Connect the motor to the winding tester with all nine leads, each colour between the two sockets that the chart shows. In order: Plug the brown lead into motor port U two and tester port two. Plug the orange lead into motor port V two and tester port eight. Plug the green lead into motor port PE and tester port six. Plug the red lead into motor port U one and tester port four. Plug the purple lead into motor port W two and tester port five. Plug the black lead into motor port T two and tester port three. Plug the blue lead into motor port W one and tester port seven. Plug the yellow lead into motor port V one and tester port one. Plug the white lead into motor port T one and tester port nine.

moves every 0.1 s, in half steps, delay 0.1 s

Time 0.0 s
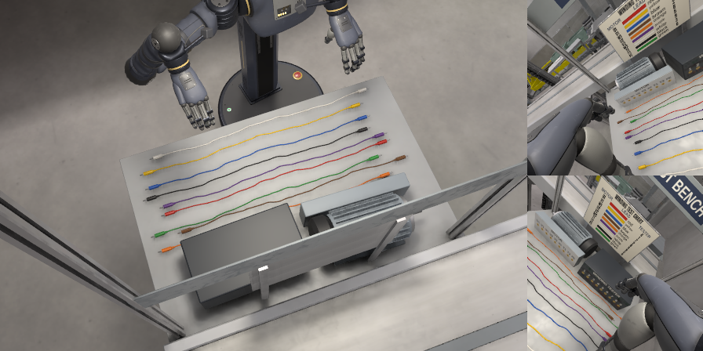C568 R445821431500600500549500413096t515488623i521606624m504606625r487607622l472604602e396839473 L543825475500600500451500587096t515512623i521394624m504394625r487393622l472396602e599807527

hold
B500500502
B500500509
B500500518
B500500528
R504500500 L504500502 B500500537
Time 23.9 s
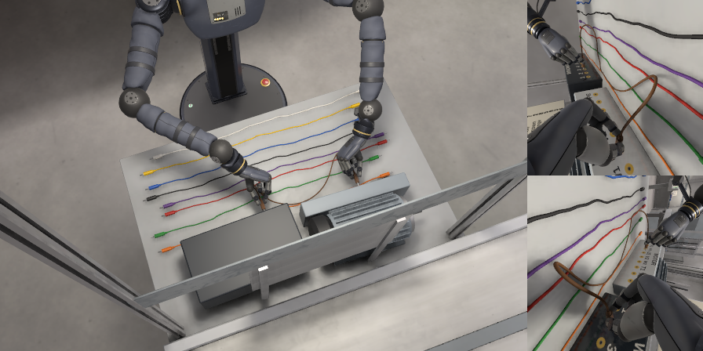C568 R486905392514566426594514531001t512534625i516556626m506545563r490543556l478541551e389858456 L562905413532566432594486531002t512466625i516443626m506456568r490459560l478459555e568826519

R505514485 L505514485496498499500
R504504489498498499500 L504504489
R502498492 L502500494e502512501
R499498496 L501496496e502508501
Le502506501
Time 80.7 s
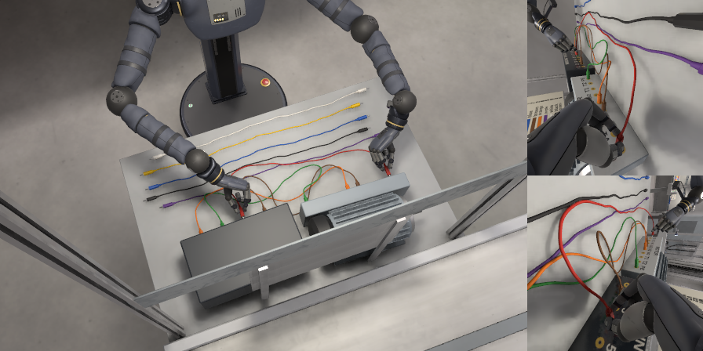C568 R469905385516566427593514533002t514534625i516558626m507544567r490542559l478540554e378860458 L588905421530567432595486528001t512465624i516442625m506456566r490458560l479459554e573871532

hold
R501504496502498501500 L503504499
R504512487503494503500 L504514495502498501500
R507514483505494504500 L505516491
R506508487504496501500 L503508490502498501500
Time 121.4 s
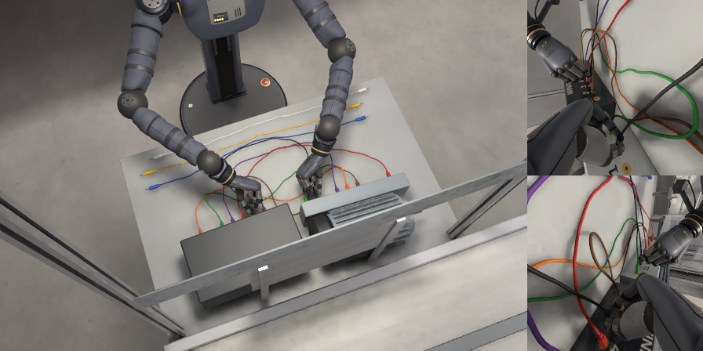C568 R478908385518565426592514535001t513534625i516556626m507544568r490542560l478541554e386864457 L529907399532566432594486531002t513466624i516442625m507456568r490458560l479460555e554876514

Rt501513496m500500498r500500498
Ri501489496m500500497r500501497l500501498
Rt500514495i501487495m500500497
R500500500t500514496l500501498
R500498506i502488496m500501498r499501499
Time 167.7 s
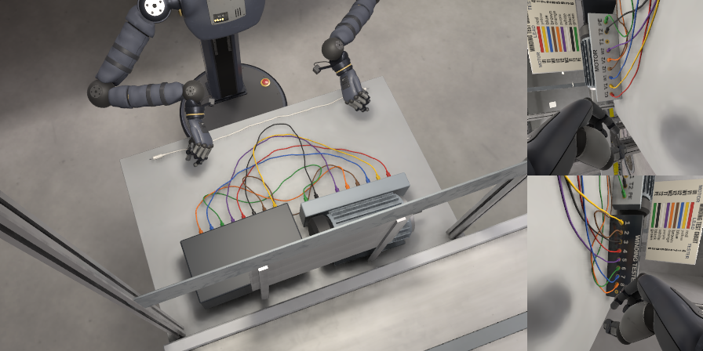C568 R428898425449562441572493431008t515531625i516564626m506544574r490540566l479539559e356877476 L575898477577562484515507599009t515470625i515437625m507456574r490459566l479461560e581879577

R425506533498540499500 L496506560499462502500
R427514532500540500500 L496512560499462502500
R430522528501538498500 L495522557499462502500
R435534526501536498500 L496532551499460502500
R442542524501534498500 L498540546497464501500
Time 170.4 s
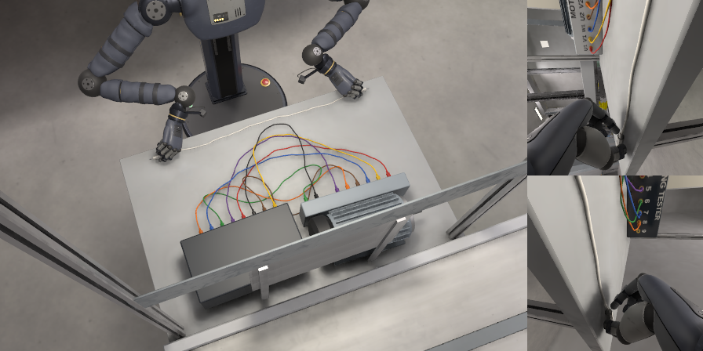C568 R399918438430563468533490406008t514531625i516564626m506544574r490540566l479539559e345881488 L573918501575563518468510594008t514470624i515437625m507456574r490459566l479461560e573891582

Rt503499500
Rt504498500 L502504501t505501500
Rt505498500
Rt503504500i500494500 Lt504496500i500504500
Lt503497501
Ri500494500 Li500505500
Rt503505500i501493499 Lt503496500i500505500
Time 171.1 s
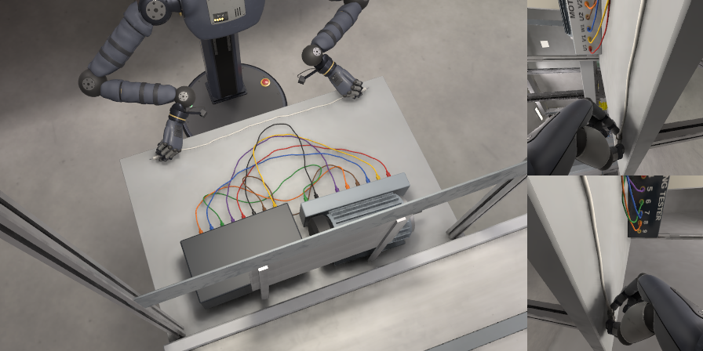C568 R399919439430563468533490406004t512533624i516560626m506544574r490540566l479539559e345881489 L573919501575563518468510594005t512468624i515440625m507456574r490459566l479461560e573892583

Rt504502500i501496499 Lt504495500i501505500
Rt503506498i501493497m500500498r500500499l500500499 Lt503498500i500502500
Rt504509497i502490496m500500497r500500497l501500497 Lt504494499i501506498m500500499l500500499
Ri502491497m500500497 Lt504491497i502509496m500500497r500500497l500500497
R500498500m500500497r500500497 L500500500
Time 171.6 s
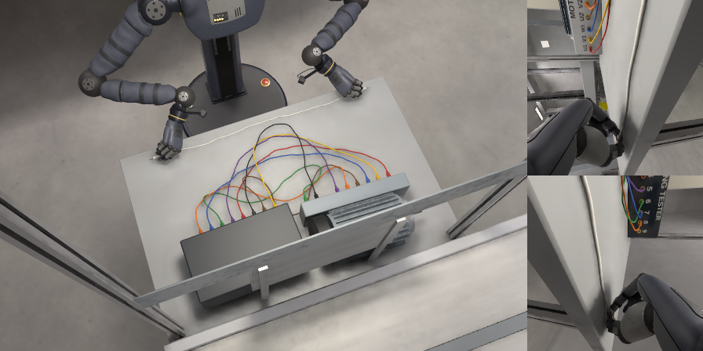C568 R398919438430563468533489406002t512534624i516557625m506544573r490540565l479539558e345881489 L573919501575563518469511594002t512466625i516442626m507456574r490459566l479461560e573892583

R500490500m500500497r500500497l501500498e498490493 L500492500t504490497i502510497m500500497l501500497
R500478500 L500478500m500500497r500500497l501499497
R498464499t501506498i500494498m500500497r500500497l500500498 L500464500t502493498i501507498m500500497
R500466500t501504499i500496499m500500497r500501498 L500468500t501494499i500505499m500500497r499500497l500500498
Rl500501499 L500482500m500500497r499499498l499499499
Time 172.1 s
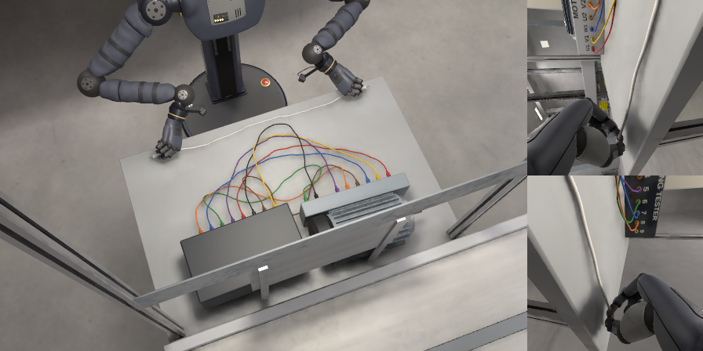C568 R399914438430564468533489406002t514534624i517557626m506544569r490540560l479539555e345879487 L573915501575563518469510594001t514466624i517443626m507456569r491460561l479460555e574891582

Rl500501500 Lm500500499
Rt500505499m500500501r499501501 Li501506498r500499500
hold
R503492490500496500500 L502494488500504500500
R511480472502490501500 L505480464502510501500
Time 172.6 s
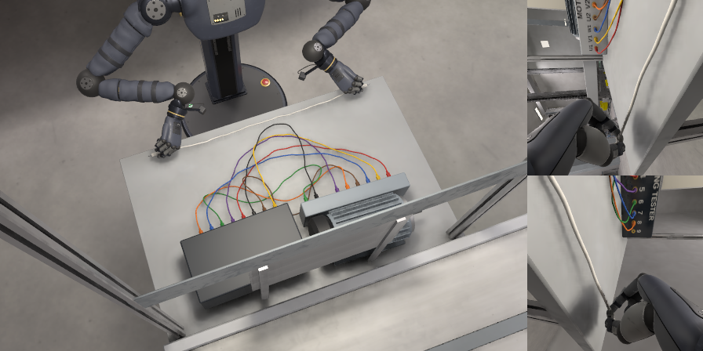C568 R399912438430564468533490406002t514533624i516557626m506544567r490542560l479540554e345879487 L573912501575563518468510594002t513466625i516443626m507456567r490459560l478459554e574891581

R516472457503480503500 L510468442503520499500
R517472453503470505500 L512462428504530499500
R515470452503464505500i500494498 L510462423505536497500t500493498i501507498l501501501
R517472453503464505500t500507498i501493498 L506464420505538497500t500492498l501500500e517474472
R518474451503464503500t500508498i501492498m500500499r500500499l500500499 L505472418507538498500t500491497i501509497m500500499r500500499e514476469
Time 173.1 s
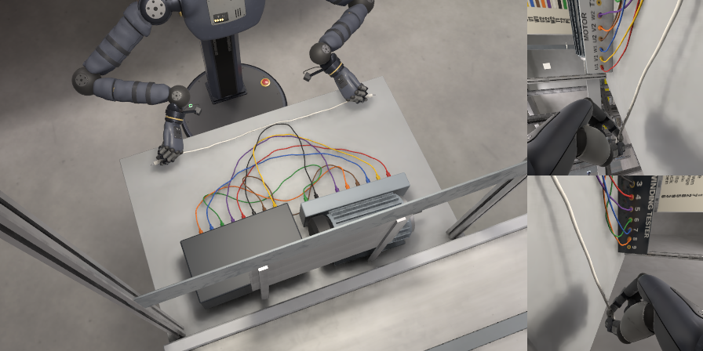C568 R402906428435562456552493415002t513533624i516557626m506544568r490542560l479540554e342873486 L575905485578562505488507599002t513466625i516443626m507456567r490459560l478459554e577888574

R518478449503462503500i501492497m500500498r500501498 L504478413506538500500t501490497m500499498r500499498l500499498
R519482447505462506500t501510498i502491497m500500497r500501497l500501498 L500484412504538499500t501489497i502511496m500500497
R519486447503462505500t501511497i502490496m500500497 L500484414504540499500i502512496m500500497r500499498l500499498
R517486447503462503500r500501498l500501498 L498486413505540497500m500500498r500499498
R517488447503462503500m500501498 L494488412505540497500t502488496m500499498
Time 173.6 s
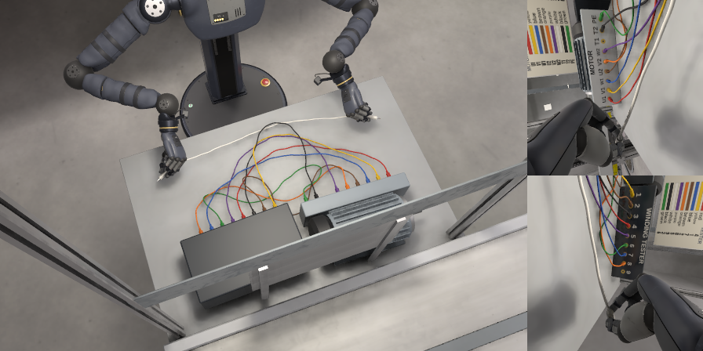C568 R408900413450561439577499436002t513534624i517557626m507544565r490543558l478541552e339865486 L576899462577562482522501597001t512466624i516443626m507456565r490458558l478459552e578884564

R517490445505464506500 L486490412504538499500i502510496l500500499
R517492445505464506500 L479490414504538499500
R519490445503462503500 L477492415504540499500
R519490445503462503500 L474492416505540497500
R519490445503462505500 L466494420505538497500
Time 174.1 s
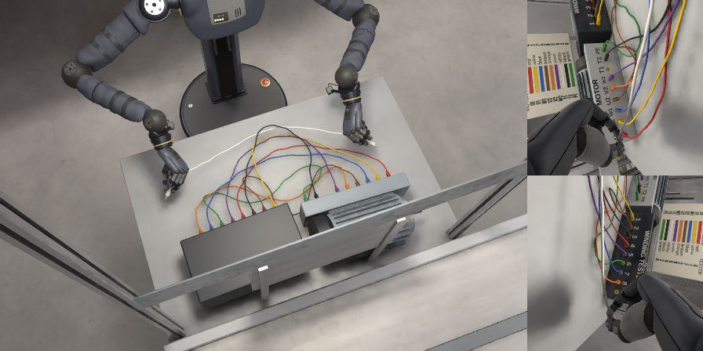C568 R414897398470562427594505465002t513534624i516557625m507545563r490543556l478542551e339861484 L572896438568562460554495584001t512465624i517443626m507455563r490457556l478458551e577880550

R520492443503462505500 L455498425506538500500
R518494443503464505500 L441502433506540500500
R518494443505464506500 L431504445505540497500
R520496443505464506500 L427508452505538497500
R524498445503462505500 L426512456504538499500
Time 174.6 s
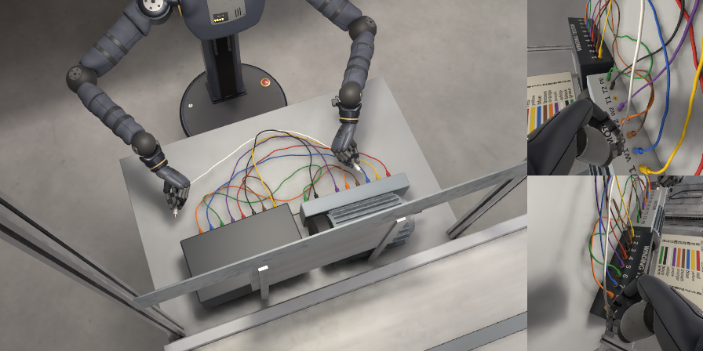C568 R420896383492563423599510498002t512534624i516557625m507545563r490543556l478542551e346858476 L558895419551563442580490560001t512465624i517443626m507455563r490457556l478458551e572876534

R524510451503462505500t502508497i501492497r500500499 L430518457506536500500t502490498i501510497
R521528459503462505500t501505499i500495499m500500501r500499500 L437528459507534498500t502493499i500507498m500500501
R518540468503468503500t501504499i500496499m500499502r500499501l501499501 L448532465504528499500t502494499i500506498m500501502r500500501l501501501
R513542479501478503500m500499503r500499503l501499502 L462534473503518499500m500501503r500501502l501501502
R506532487499490502500m500499503l501499503 L476524484500508500500t501494498
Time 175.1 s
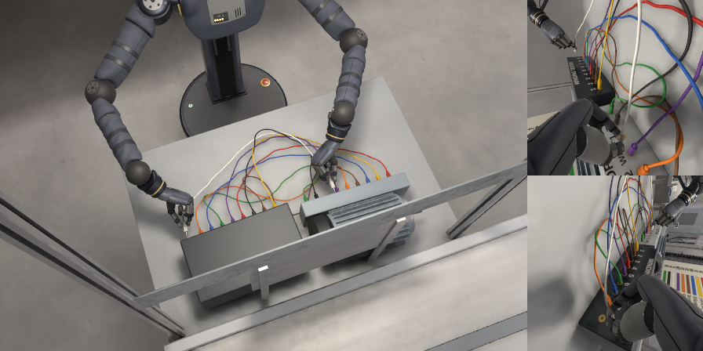C568 R426900371514566426594513530002t513534624i516558626m507545564r490542557l478541551e361863466 L540901407533566432594486532002t512466625i516443626m507455564r490457557l478458551e563875521

R501514496 L489510494m500500502r500501502l500501502
R500502500
R499498502500500500500
hold
R500500500 Lm499500501r500500501
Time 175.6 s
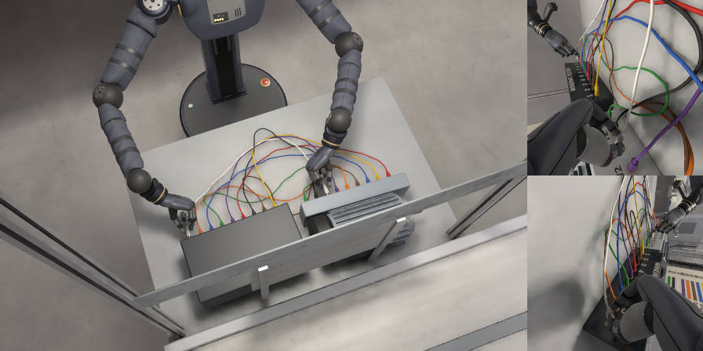C568 R427905369517566427593514535002t513534624i516558626m507544567r490542559l479540554e365865465 L537905405530566431595486529002t512466625i516443626m507456566r490458559l478460554e560876519

hold
hold
R501498498
hold
hold
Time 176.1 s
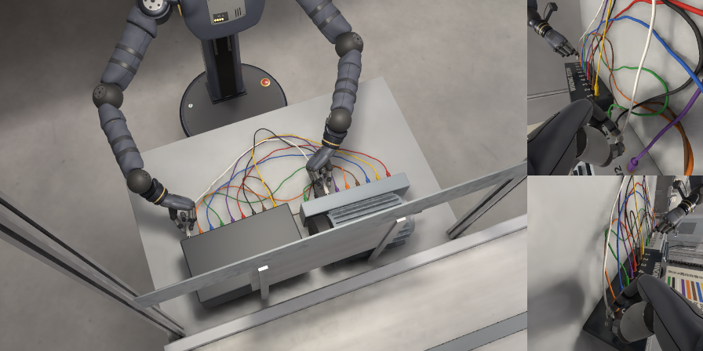C568 R427905369517566427593514535002t513534624i516557626m507544567r490542559l479540554e365865465 L537905405530566431595486529002t512466625i516443626m506456567r490458560l478460554e560876519

L500500500
hold
hold
hold
hold
hold
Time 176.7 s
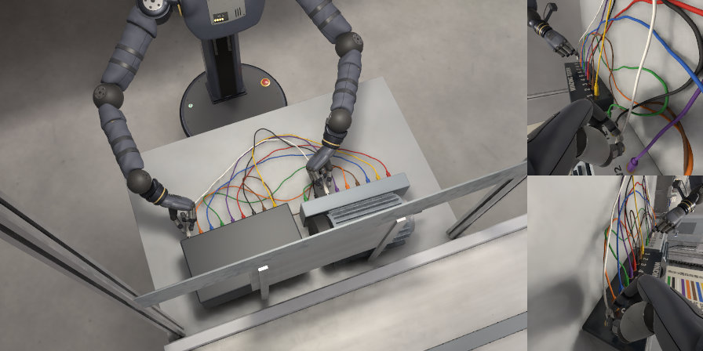C568 R427905369517566427593514535002t513534624i516557626m507544567r490542559l479540554e365865465 L537905405530566431595486529002t512466625i516443626m506456567r490458560l478460554e560876519

hold
hold
hold
R502510494502492501500 L501510496496500499500
R506518489502486501500 L502520494492500498500
R508514488502490501500 L502518492
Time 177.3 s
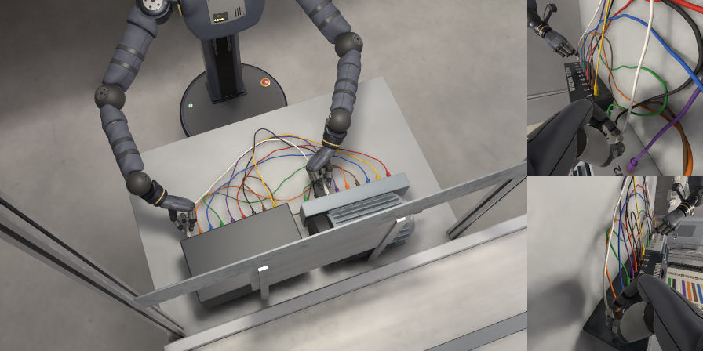C568 R427906368520567428591514538001t513534624i516557626m507544567r490542559l479540554e367865464 L537906404531565430595486529002t512466625i516443626m506456567r490458560l478460554e560876519

R505506491 L503506490
R502498494 L502498492
R499498496 L501496496
L501498496
hold
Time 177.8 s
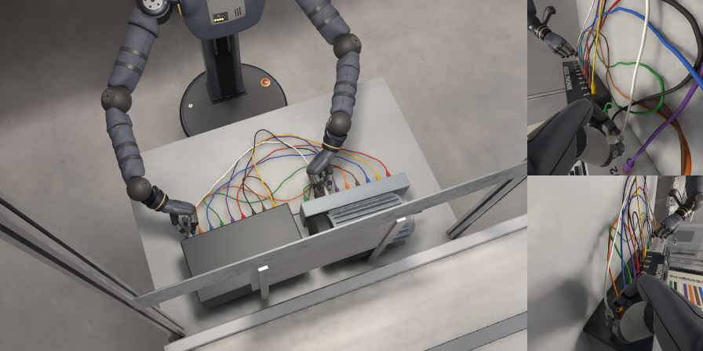C568 R429907366522567429590514541001t513535624i516557626m507544567r490542559l479540554e372865462 L537907403531564429595486529002t512466624i516443626m506456567r490458560l478460554e559877519

hold
hold
Rt500507498i502492497 Lt501489497i502510497r500500499
R501502498i502491497m500500499r500500499l500500499 Lt500490497m500500498r499499498l500499499
R501500496t500508498m500501498r500501498l500501498 L501500496m500500497r499499497l500499498
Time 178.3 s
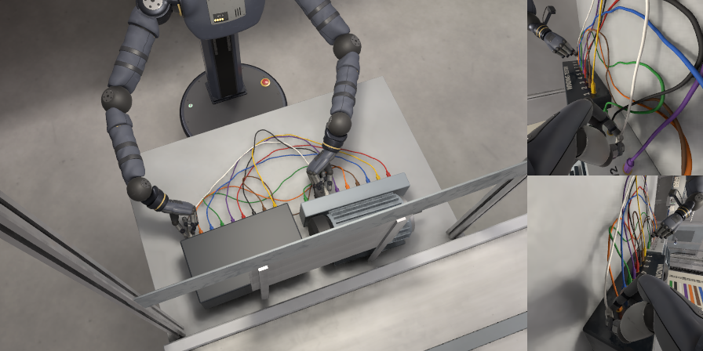C568 R429907366522567429590514541001t513535624i516556625m507544567r490542559l479540554e372865462 L538907402531564429595486529001t513466624i516443626m506456567r490458560l478460554e559877518

R504500493m500500497 L502500492i501509497
R505500491m500501498r500501498l500501498 L503500490t501489497i501510497m500499498r500499498l500499498
R503500490t500510497i501489497m500500498 L503500490t501487496i501512496
Rt500511496i501488496 L503502490t501485495i502514495m500500499
R502500494t501513496i502487495m500500499r500500499 Lt502484495i503516494r500500499
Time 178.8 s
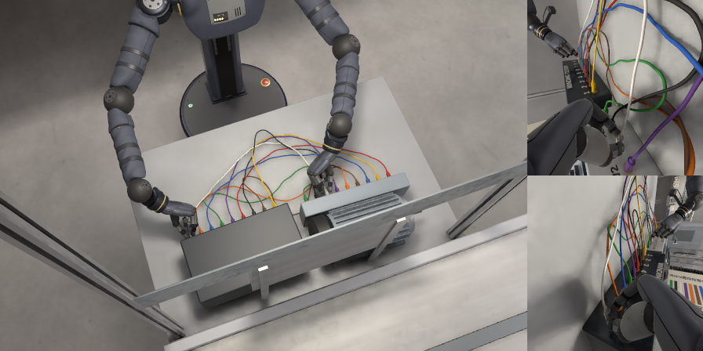C568 R429907365522567429590514541000t512538623i517553625m507545563r490543557l478542551e374865461 L538907401531564429595486529001t512465624i516443626m506455564r490457557l478458551e558877517

Rt504502499i501496498 Lt501482494i503517493m500500499
Rt504501500m500500502r500499501l501500501 Lt502480493i503519492
Ri500497499
Rt502496502i499505501m500499508r500498507l501498506 Lt501485495i501514494
Rm500499505r500499505l500498504 L499502497t500495499i499506498
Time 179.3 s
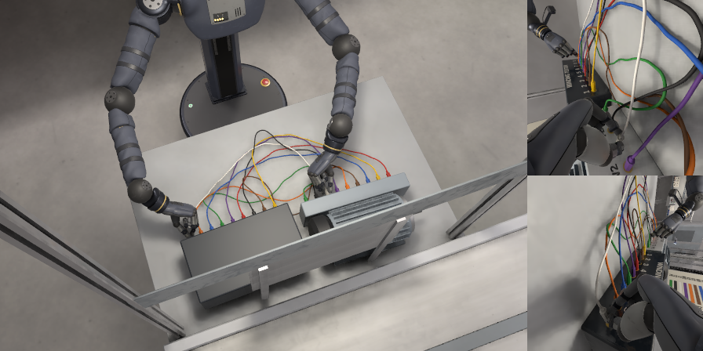C568 R429907365522567429590514541000t513540622i517552624m507545565r490542558l479541552e375865461 L538907401531564429595486529000t512464624i520444626m506455563r490457556l478458551e558877517

R497504501t501492501i499508501m500501503r500500502l500499502 L498502499t500501500i499499500
R496506507497508495500m500500502r500500502l500500502e469506513 L499504504499500504500t501503500i500498500
R491506514493514487500e449516524 L499504510498500508500t500504500i499497500
R490504518496510486500t500499500 L497504516496500511500
R491500514502502488500t500501500 L497500516496500511500
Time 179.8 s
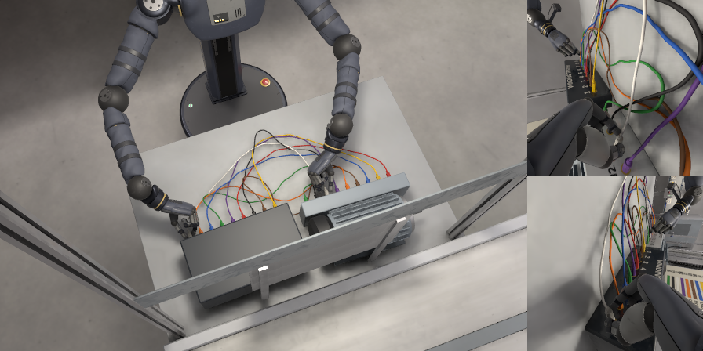C568 R428908366520564426593510535005t514532624i516560625m507544571r490541563l479540557e369866463 L538908402529564428595490529006t512468624i517440626m506455563r490457556l478458551e559878519

R498500508502500492500 L499502510t501500500i499498500m500500502r500501502l500501502
Lt502499500m500501506r500501504l500501503
L500502500m500501504r500503505l501502506
Lt502499500m500501507r500501506l501501504
Lt501495500i500506500m500501507r500501506l501501506
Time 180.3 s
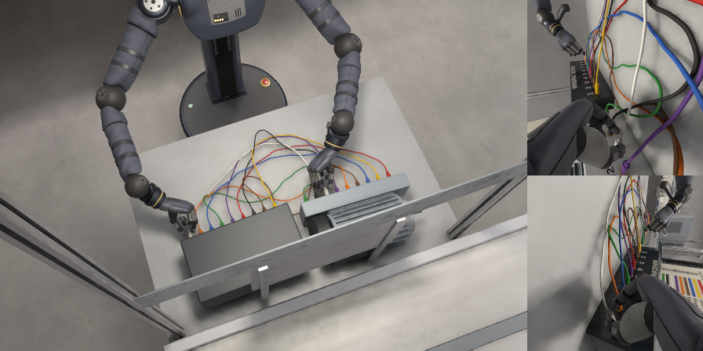C568 R427908368523564427594505534004t515533624i516560625m507544571r490541564l479540558e366868465 L537908404526564428595494529006t514468624i516438626m506456567r490459561l478460555e560880521

L497502501t501495500i500507500
R500500500 Lt501495500i501508499m500500503
L498502499t501495500i501507499r500500501
L501500496t501497499i501505498
L502498492t501490496i502511496m500500498r500500498l500500498
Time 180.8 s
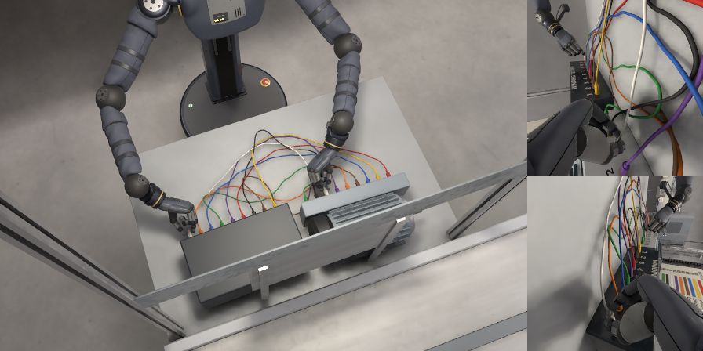C568 R427908368523564427594506534004t515533624i516560625m507544571r490541564l479540558e366868465 L537908404526564428595494529000t515464625i516445626m506457574r490460566l479461560e560880521

L504498489t501483493i503517492m500500497r500500497
L505498485t502478491i504522490m500500497l501500497
L508496482t501479492m500500497r500500497l501499497
L509496480m500500497r500500497
L509498480m500500497l501500498
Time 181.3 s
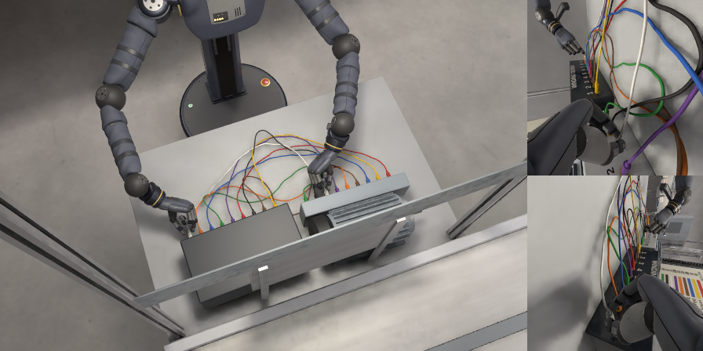C568 R427908368523564427594506534004t515533624i516560625m507544571r490541564l479540558e366868465 L538908402526564428595494529000t516463624i516447625m506457570r490460562l479460556e558879519

L507500483m500500497r500500497l500500498
R499502497 L508500482
Rm500500501 Li504520491m500500497r500499497l500500498
Rt500499500i499501500r500499501l500499501 L508500482
R502506494 L508500482497500501500m500500497r500499498l500499498
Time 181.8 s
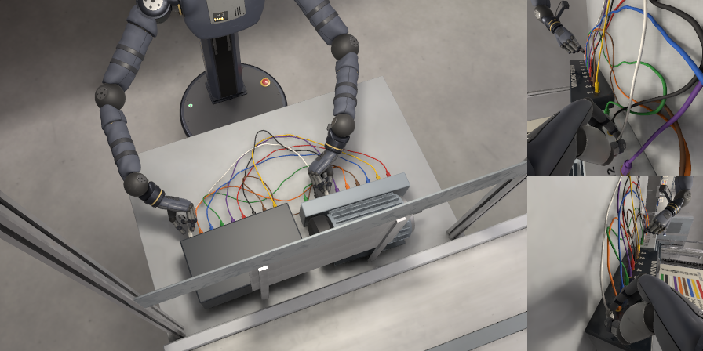C568 R427907369523564426594506534004t515533624i516560625m507544572r490541564l479540558e366868465 L538908402526565428596494529000t517463624i517448625m506456566r490459558l479460553e557879518

Rr500500501
Rm499500501
L507500483m500499499r500499499l500499499
Rm500500501r500500501 L504500493t500485494i503513494m500500501r500500501l500500501
R504504495m500500501 L501500503t499496498i500500498m500500505r500500504l500501503
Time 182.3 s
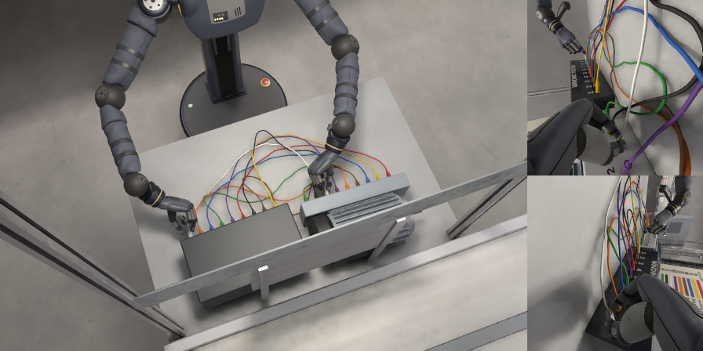C568 R427907368523564427594506534005t514532624i515561625m506544573r490540565l478539559e366868465 L537908402525565428596495529000t517464624i517448625m506456563r490458556l478459551e557879518

L497494510t498505500i498491500m500500507r500501509l501502507
L495484517t498506500i498490500m500500506l500501504
L491468522t499506501i498490501m500500502
L493462521i499496501m500500502l500500502
L496474511t500501500m500500502
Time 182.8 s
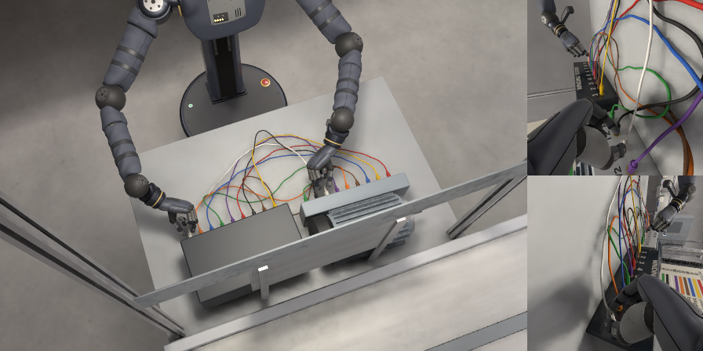C568 R427908368523564427594506534005t514532624i515562625m506544574r490540566l478539559e366868465 L536904405525564427596495529008t515469624i516437625m506456571r490459565l478460557e561879521

Lt500499500i500501500l501501502
Lm500500502
Lm500500502
R500500500t501498501i500502500l500500501
R502504494
R506506487
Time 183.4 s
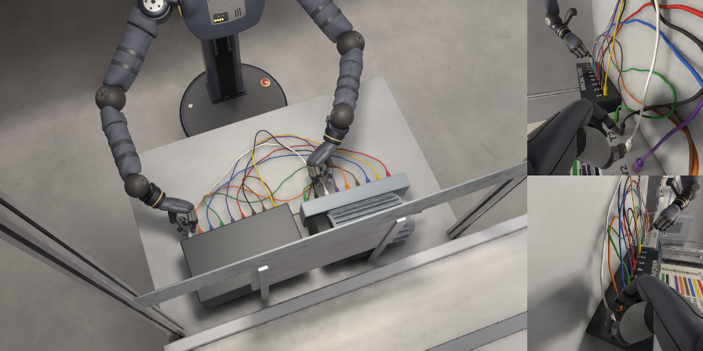C568 R427908368523564427594506534006t515532624i515562625m506544574r490540566l478539559e366868465 L536901406525564428596495529007t515469625i515437625m506456574r490459566l479461559e562878522

R508504488t500499500
R504500493l501500500
R501498496
hold
R500500500
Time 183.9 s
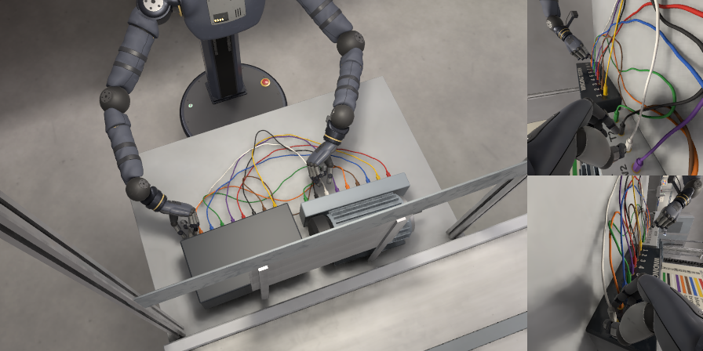C568 R428909365523564427594506534009t515530625i515563625m506544574r490540566l479539559e370868464 L536901406525564428596495529007t515469625i515437625m506456574r490459566l479461559e562878522

hold
hold
hold
Rt500506500i500495500
hold
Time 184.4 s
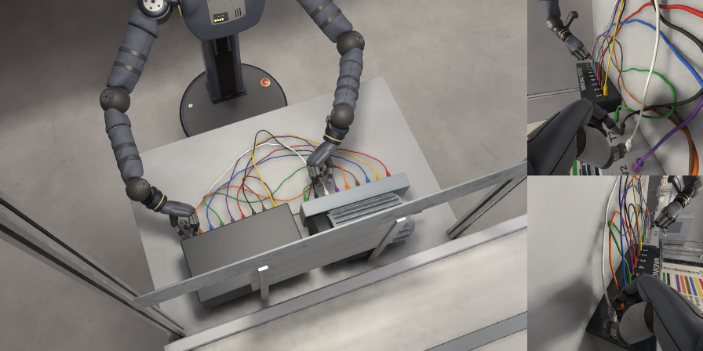C568 R428909365523564427594506534009t515530625i515563625m506544574r490540566l479539559e370868464 L536901406525564428596495529007t515469625i515437625m506456574r490459566l479461559e562878522

Ri501495500
Rt500505500i500500499
Rt500505498i501494498
Rt501511496i502487496m500500497r500500497l500500498
Rt501516493i503481493
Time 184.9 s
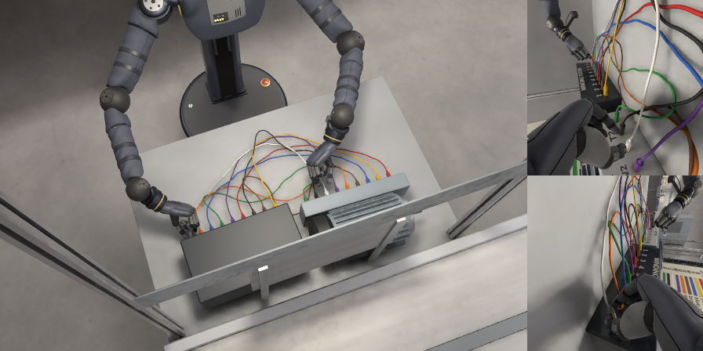C568 R428909365523564427594506534002t515536625i516560625m506544574r490540566l479539559e370868464 L536901406525564428596495529007t515469625i515437625m506456574r490459566l479461559e562878522

Rt502516494m500500497l501500497
Rm500500497r500500497l501501497
R499496502i503484494m500500497
R500494500t502517494m500500497r500500497l500500498
R501494498m500500497r500500497l500500498
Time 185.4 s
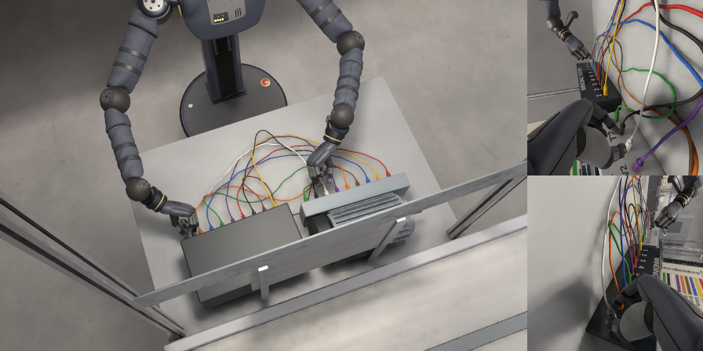C568 R428908365523564427594506534000t515536624i516558625m506544569r491540561l479540555e370868464 L536902406525564428596495529007t515469625i515437625m506456574r490459566l479461559e562878522

R504496495
R502498492m500500497r499501497l500501498
R502498492
R502498494m500500497l500501498
hold
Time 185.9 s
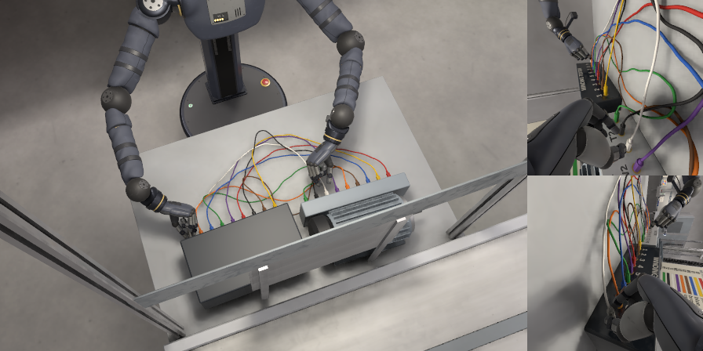C568 R429908365523564427594506534000t516536624i517558625m506544565r490541557l479540552e371868463 L536901406525564427596495529007t515469625i515437625m506456574r490459566l479461559e562878522

Rm500501498r500501499l500501499
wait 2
Rr500502499
Rt501509497i501491497r500501500
Rt500501500i500499500r500499500
R497500503499500502500t500499500i500501500
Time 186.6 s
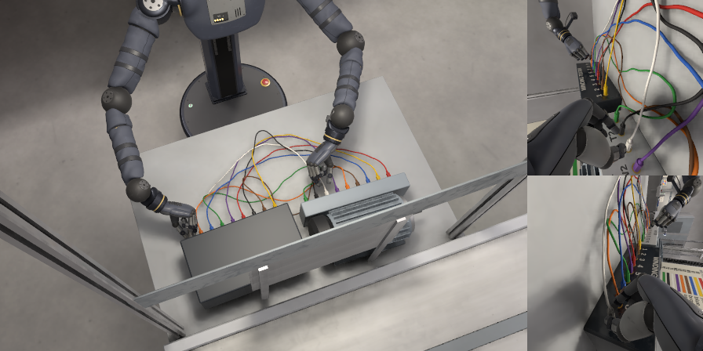C568 R429908364523564427594506534001t516536624i517558625m506545563r490543556l478541551e371868463 L536901406525564428596495529007t515469625i515437625m506456574r490459566l479461559e562878522

R494500513498500506500t500498500i500502500r500499500
R493502521498500506500
R493500521501500498500
R493500515502500494500
hold
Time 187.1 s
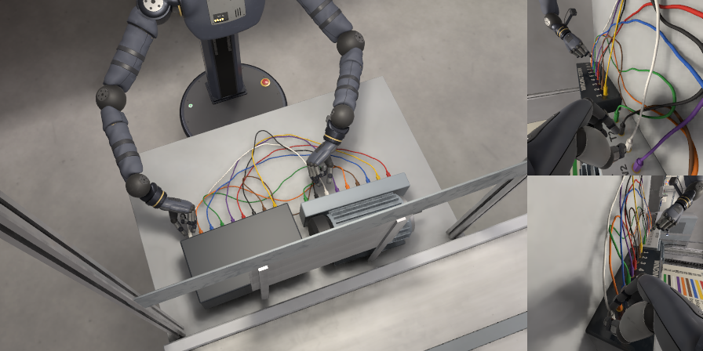C568 R427908368522564427594507534005t516534624i517561625m506545562r490541556l478541551e367868465 L536901406525564428596495529007t515469625i515437625m506456574r490459566l479461559e562878522

Rt499499500i499500500m500499505r500499502l500499504
Rm500500505r500499506l500499503
Rm500499507r500499505l501498506
Rt499504500i500495500m500499508r500500507l501499506
Rr500500505l501499505
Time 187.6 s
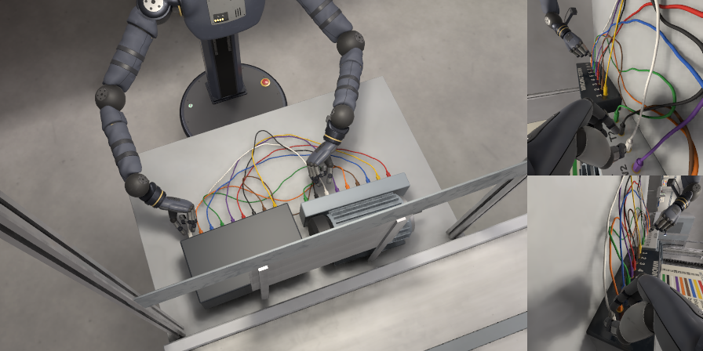C568 R427908368523564427594506534005t515533624i516561626m506544569r490540561l479540556e366869466 L536901406525564428596495529007t515469625i515437625m506456574r490459566l479461559e562878522

R502500501t500504500i501495500
Rt500504500i500499500
Rt500504500
Rt500502499i500495498
Rt501505498i502490497m500500498r500500498l500500498
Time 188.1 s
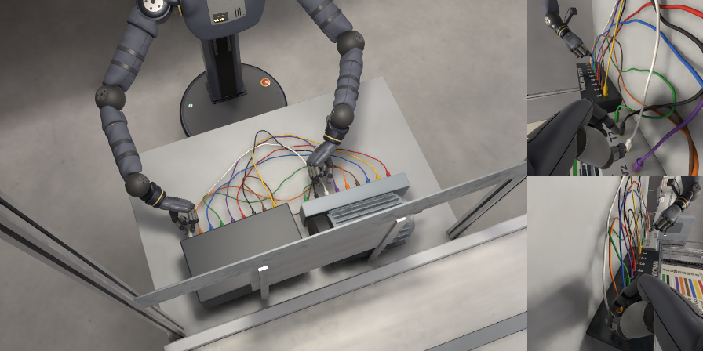C568 R427908369523564427594506534000t515538625i516558626m506543574r490540566l479539560e366869466 L536901406525564428596495529007t515469625i515437625m506456574r490459566l479461559e562878522

Rm500500497r500500497l500500497
Rt501507498m500500497
R501500498t501508497i501491497m500500497r500500497l501500497
R501498492t501509497m500500497r500500497
R502498488i501491497m500500497l501501498
